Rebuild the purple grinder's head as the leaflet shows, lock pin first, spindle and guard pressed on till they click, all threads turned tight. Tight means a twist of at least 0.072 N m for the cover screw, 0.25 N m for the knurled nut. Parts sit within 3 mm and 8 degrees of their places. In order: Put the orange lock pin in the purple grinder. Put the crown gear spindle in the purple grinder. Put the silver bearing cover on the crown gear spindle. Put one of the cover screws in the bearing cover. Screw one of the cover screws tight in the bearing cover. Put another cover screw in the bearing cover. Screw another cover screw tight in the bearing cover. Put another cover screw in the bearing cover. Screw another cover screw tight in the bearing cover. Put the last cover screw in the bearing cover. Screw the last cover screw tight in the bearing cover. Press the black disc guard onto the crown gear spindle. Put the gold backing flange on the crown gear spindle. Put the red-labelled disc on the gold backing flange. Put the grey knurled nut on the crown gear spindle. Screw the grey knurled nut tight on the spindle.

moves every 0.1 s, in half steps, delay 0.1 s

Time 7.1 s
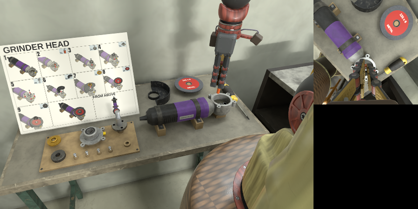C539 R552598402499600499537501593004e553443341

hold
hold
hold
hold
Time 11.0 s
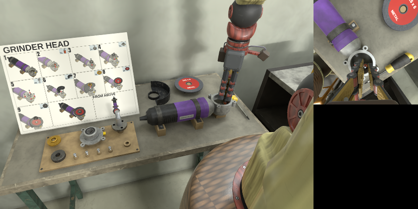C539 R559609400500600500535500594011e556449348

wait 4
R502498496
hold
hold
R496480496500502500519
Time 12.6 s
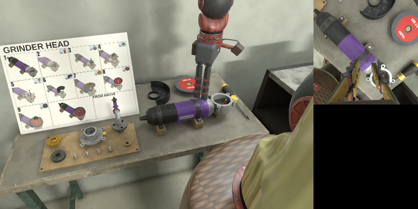C539 R535601394501600500548499588030e544443338

R388490469500518503500
R387490470500516503500
R388490469500516503500
R390490470498516504500
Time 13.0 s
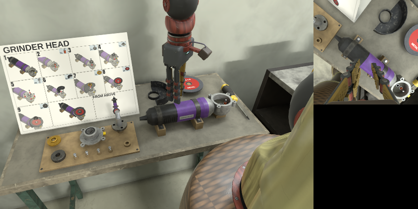C539 R512599388501600501558499582030e534442334

R390490470498518504500
R390490470498518504500
R390490470500516503500
R394492472499516501500
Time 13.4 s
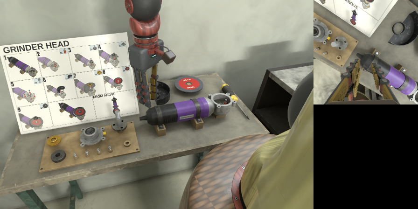C539 R490598383501600501567499574030e524443332

R401494474499514501500
R420496477498512504500
R443498484498508504500
R472498490
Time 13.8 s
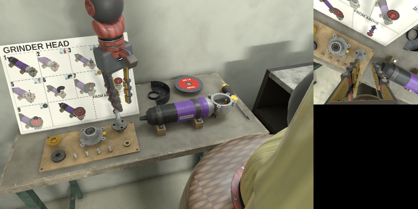C539 R470597378501600501574499568030e515445330

hold
hold
R503498500
hold
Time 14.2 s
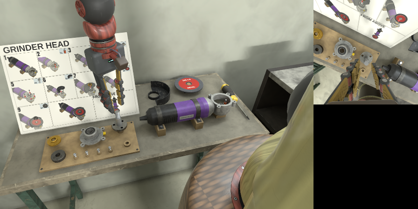C539 R466597377500600500575500566030e513446330

hold
hold
R504496502
hold
hold
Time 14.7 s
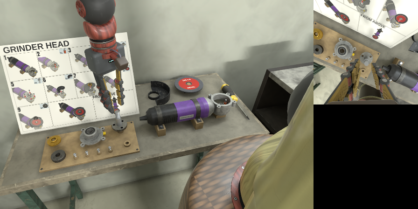C539 R466597377500600500575500566030e513446330

hold
R504512499
R504526499
R506540497
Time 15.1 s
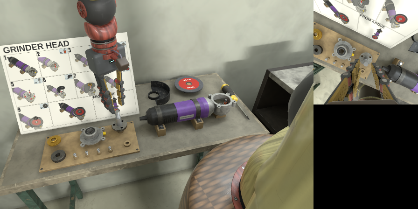C539 R467599377500600500575500566030e513446331

R503540500
R504536499
R501526499
R503514497
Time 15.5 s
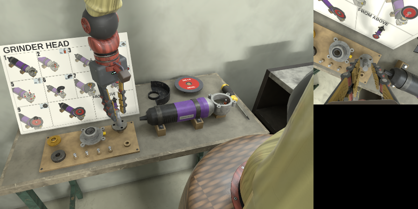C539 R467607377500600500575500566030e509451334

hold
hold
R503496500501500501470
hold
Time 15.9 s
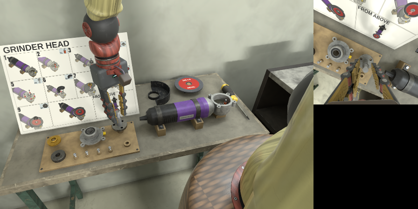C539 R467609377500600500575500566030e508452335

hold
R501496499
hold
hold
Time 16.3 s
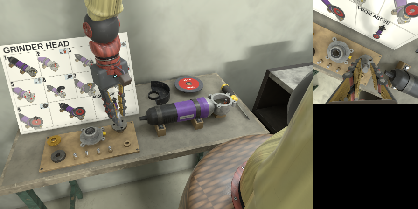C539 R467609377500600500575500566021e508452335

hold
hold
hold
hold
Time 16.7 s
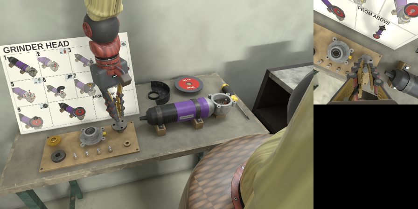C539 R467609377500600500575500566012e508452335

hold
hold
R503474500
R504450499500502500500
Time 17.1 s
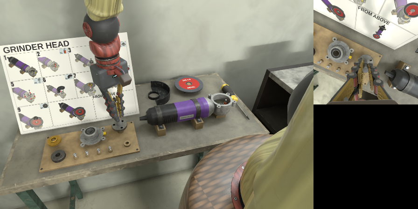C539 R467609377500600500575500566011e508452335

R510420502500510500500
R523406501499518499500
R546408512500524500500
R571424519500528500500
